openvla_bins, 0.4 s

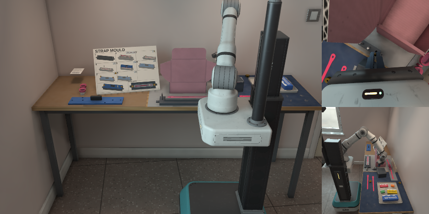R 372 -184 2013, -23 93 27, -57 -36 74, 6. Base. Camera 839, -1 -89 -45

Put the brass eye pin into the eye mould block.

139 87 62 133 216 134 0 128 128 128
